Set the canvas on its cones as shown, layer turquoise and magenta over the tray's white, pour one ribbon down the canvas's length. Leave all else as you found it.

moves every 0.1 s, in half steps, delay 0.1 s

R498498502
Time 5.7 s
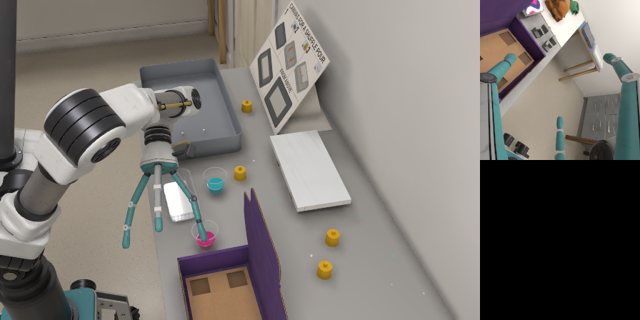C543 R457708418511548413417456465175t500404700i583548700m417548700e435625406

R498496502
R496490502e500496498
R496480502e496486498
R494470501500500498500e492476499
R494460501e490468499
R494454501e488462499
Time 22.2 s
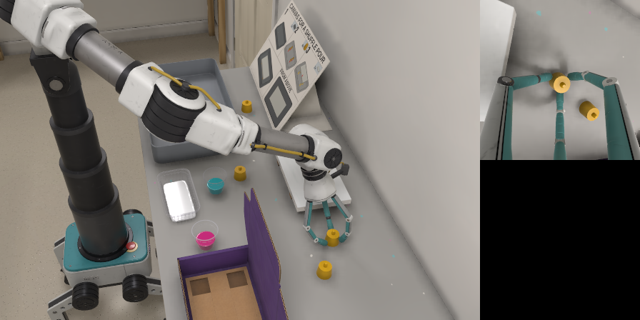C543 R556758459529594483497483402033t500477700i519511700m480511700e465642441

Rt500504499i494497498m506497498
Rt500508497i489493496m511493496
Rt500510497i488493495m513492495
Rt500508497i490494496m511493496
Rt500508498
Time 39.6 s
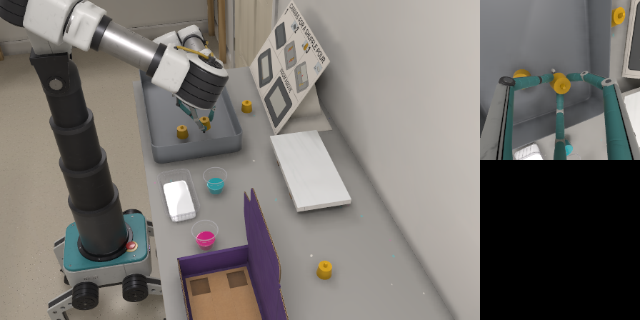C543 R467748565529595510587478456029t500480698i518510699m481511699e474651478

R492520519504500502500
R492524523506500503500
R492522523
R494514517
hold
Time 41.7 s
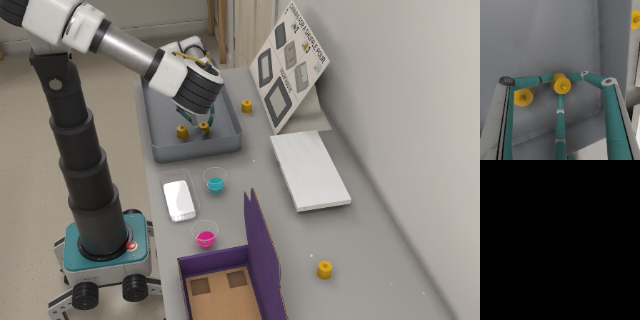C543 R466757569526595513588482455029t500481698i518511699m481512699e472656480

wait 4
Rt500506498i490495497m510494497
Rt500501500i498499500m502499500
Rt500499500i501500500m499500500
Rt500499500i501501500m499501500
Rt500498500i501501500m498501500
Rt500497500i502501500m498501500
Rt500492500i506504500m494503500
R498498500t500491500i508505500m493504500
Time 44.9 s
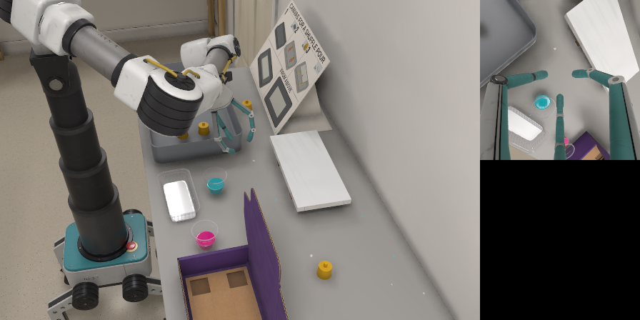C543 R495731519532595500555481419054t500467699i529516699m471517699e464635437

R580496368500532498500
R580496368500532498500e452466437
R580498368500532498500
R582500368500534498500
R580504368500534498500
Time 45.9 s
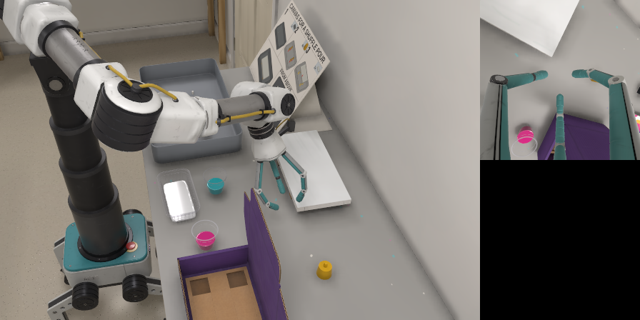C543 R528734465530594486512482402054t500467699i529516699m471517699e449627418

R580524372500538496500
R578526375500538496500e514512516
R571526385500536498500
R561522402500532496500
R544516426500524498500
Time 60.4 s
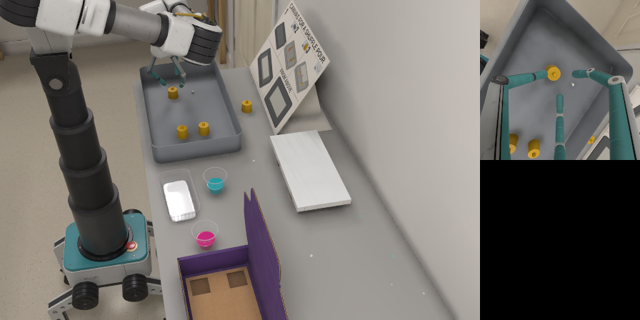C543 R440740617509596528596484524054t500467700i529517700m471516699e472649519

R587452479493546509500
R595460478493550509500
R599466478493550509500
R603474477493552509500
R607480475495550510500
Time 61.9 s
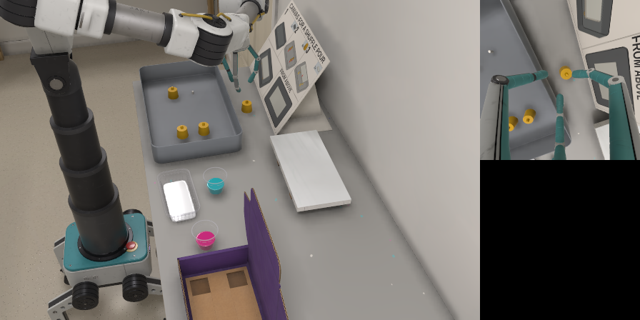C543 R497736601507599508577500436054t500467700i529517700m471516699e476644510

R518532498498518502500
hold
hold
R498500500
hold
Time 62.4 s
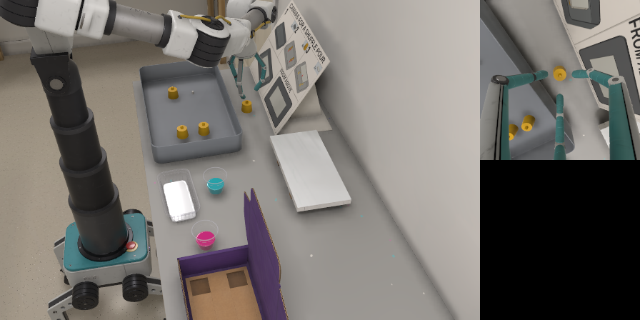C543 R500741600506600506570500429054t500467700i529517700m471516699e475647512

hold
R498522502
R500544502
R500568502
R502576502
R500574502
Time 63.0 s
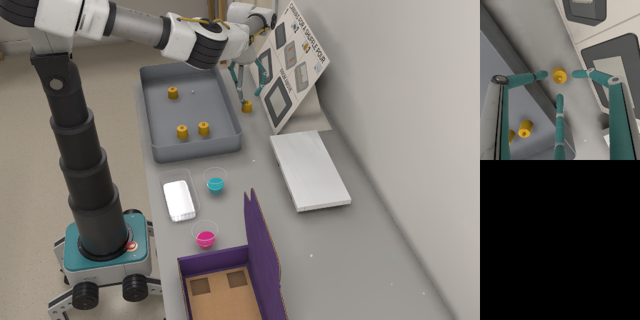C543 R501748601506600506570500429054t500467700i529517700m471516699e473649514

R500564502500500498500
R498542502
hold
hold
hold
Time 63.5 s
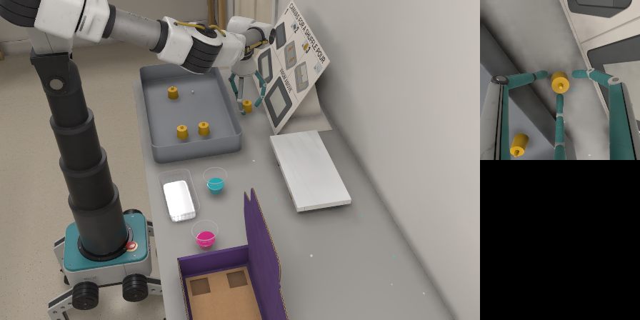C543 R501758601506600506570500429054t500467700i529517700m471516699e469654517

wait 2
Rt500505500i496498500m504498500
hold
Rt500505500i496497500m504498500
Rt500505500i496497500m504498500
Rt500505500i496498500m504498500
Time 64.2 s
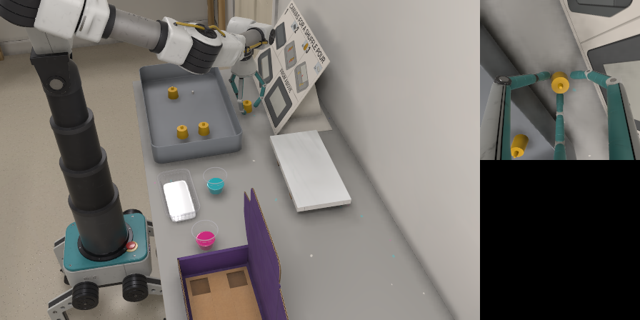C543 R501758601506600506570500429045t500472700i525514699m475514699e469654517

Rt500505500i496498500m504498500
Rt500505500i496498500m504498500
Rt500505500i496498500m504498500
Rt500501500i496498500m504497500
Rt500503499i495497499m504497499
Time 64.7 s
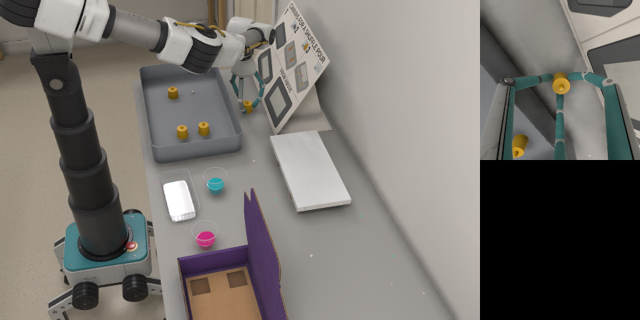C543 R501758601506600506570500429032t500479700i520512700m480512700e469654517

Rt500508497i489494496m510494496
Rt500513495i484491494m516491494
hold
Rt500511497
hold
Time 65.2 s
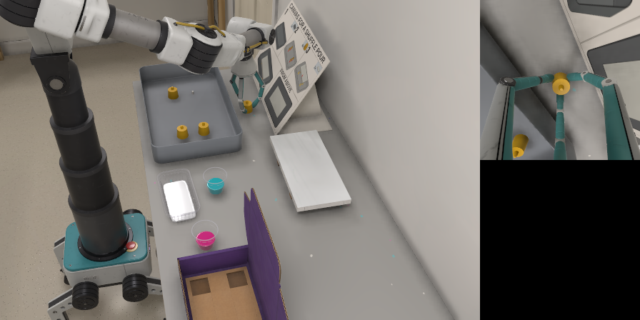C543 R501758601506600506570500429029t500481698i518511699m481512699e469654517

hold
R498472502e505496490
R496444502
R487408505500498500500
R475382509500494500500
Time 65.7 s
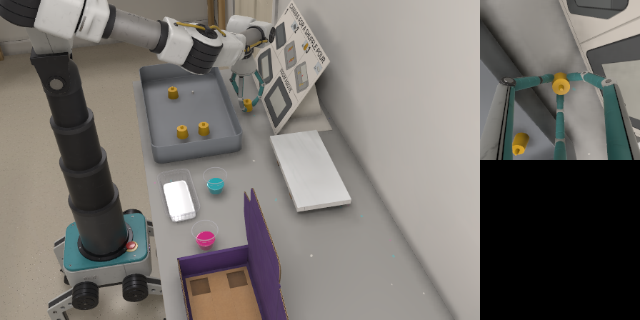C543 R501755601507600506570500429029t500481699i518510699m481512699e470654516

R454368517500488500500
R433368525500484500500
R410380535498480500500
R393398541498478500500
R378432549498476502500
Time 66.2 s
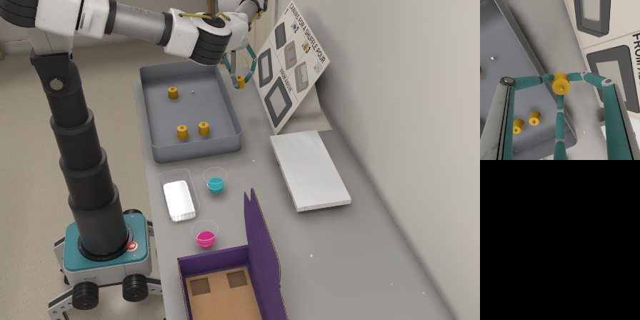C543 R491731605507600507576500435029t500481699i518510699m481512699e476642513

R368470552498474502500i485493495m515490494
R368516554500474502500
R376556549500474500500
R391586545500476500500
R407598538500480500500
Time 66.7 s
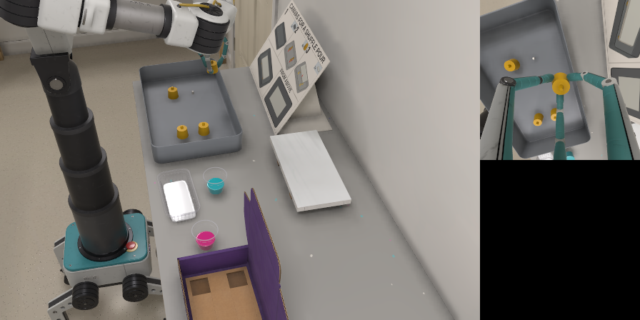C543 R467729615505600507586499449029t500481699i518511699m481511699e472645523

R426592530500484500500
R445576522500488500500e463546526
R466550513
hold
hold
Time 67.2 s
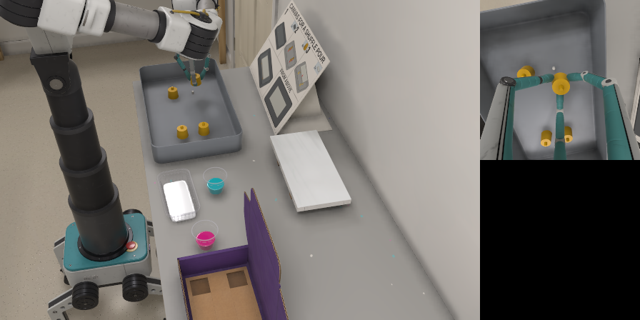C543 R456744619504600507590499457029t500481699i518511699m481511699e466652528

hold
hold
hold
R491518511498500502500
R486536521496500502500
R481546526
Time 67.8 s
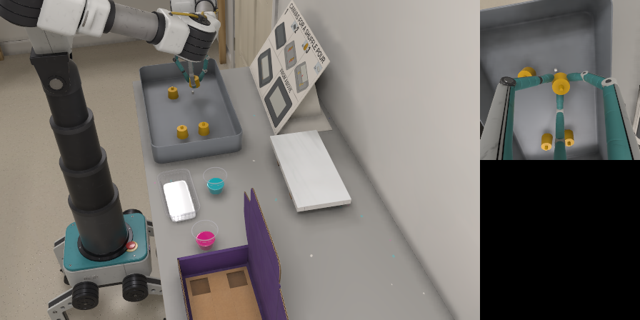C543 R454747620504600507590500457029t500481699i518511699m481511699e464654530

R481540524496500502500
R488526515
R493512509
hold
hold
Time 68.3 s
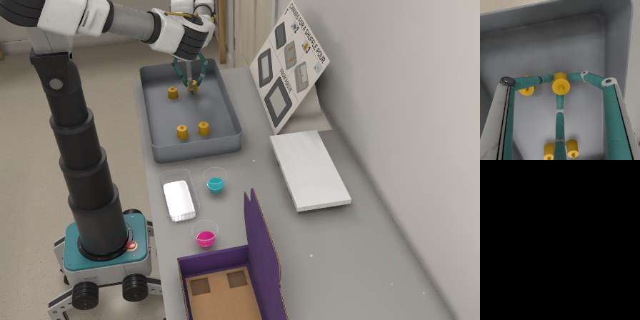C543 R452753623503600505590500457029t500481699i518511699m481511699e460656534

hold
hold
R498502500
R498506500
R498512500
R496514500
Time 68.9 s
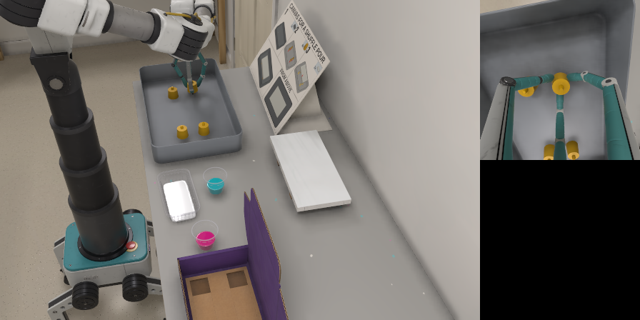C543 R452754623503600505590500457029t500481699i518511699m481511699e460656534

R496514500
R498514500
R498514500
R498514500
R498514500
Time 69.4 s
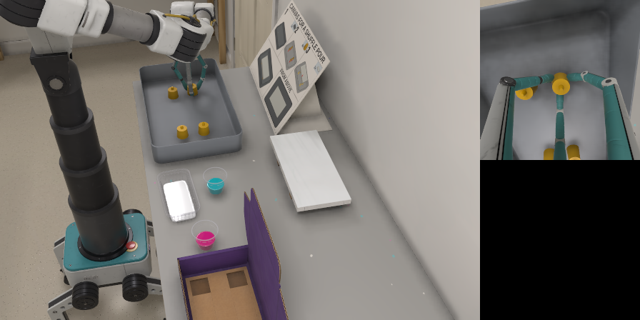C543 R452757623503600505590500457029t500481699i518511699m481511699e459658535

hold
R498498500
hold
hold
hold
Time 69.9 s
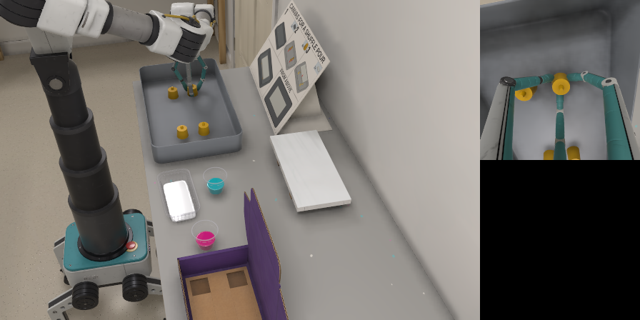C543 R452757623503600505590500457029t500481699i518511699m481511699e459658535

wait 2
Rt500509498i486493495m514491495
Rt500504499i494497498m507496498
Rt500499500i501500500m500501500
Ri501501500m499501500
Rt500498500i501501500m498501500
Rt500498500i501501500
Rt500496500i503502500m497501500
Rt500490500i508504500m492504500
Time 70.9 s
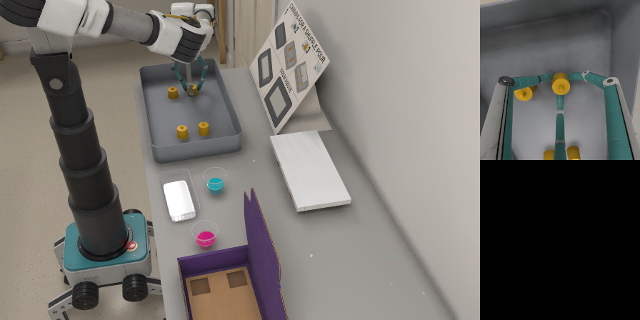C543 R452757623503600505590500457036t500477699i521513699m478513699e459658535

Rt500490500m493504500
hold
Ri502501500
R498484502
R498464500
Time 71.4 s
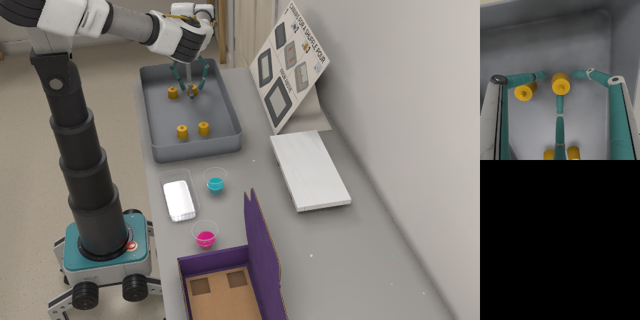C543 R452757623503600505590500457053t500467699i528516699m471517699e459658535

R498434500
R498410500
R498394500
R498390500
R498400500
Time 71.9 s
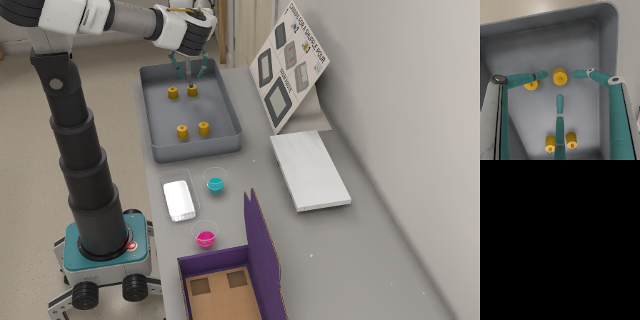C543 R452742623503600506590500457054t500467699i528516699m471517699e464651533

R498416500
R498442502
hold
hold
hold
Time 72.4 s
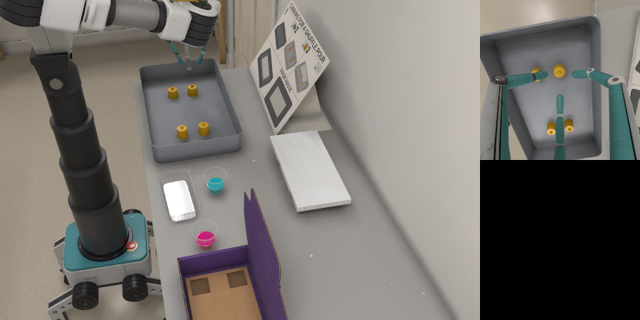C543 R452731623503600505590500457054t500467699i528516699m471517699e467646533

R498496500
hold
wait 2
R502500498500504500500
R511500493500512502500
R520500486500522502500
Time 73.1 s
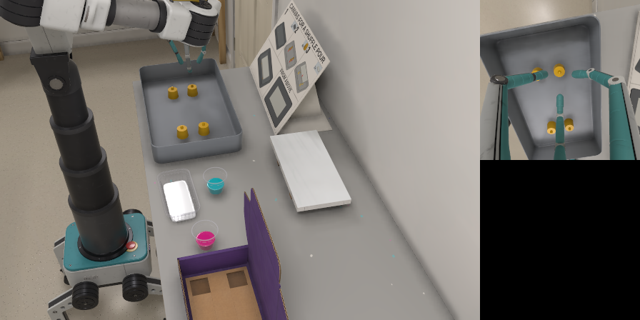C543 R452731623503600505590500455054t500467699i528516699m471517699e467645533

R530500479500534502500
R541502472500546504500
R552502465500556504500
R561504456497568506500
R572504449497578506500
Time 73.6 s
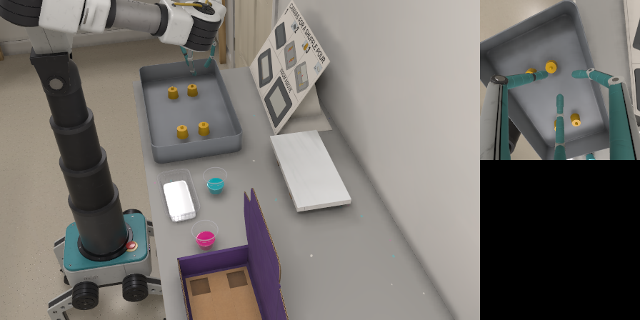C543 R461731618502600504573502431054t500467699i528516699m471517699e470646527

R579502440497586506500
R586502431498594504500
R591502423498604504500
R595502416498610504500e522500422
R600500408497618506500e523498418
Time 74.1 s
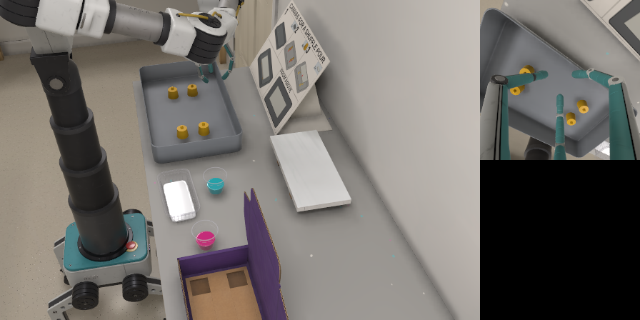C543 R475732606500600502526502403054t500467699i528516699m471517699e473648517

R603498400498622504500
R604496392498628504500
R605494386498630504500
R601494378496634504500
R600490374496634504500e508492404
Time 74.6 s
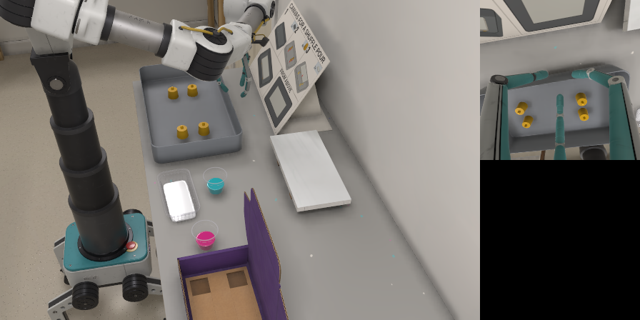C543 R497732584498600502439500420054t500467699i528516699m471517699e477648496

R596490369496636504500e504490404
R593486367496634502500e502486404
R587484364496632502500
R579482364496630502500
R573480365496626500500
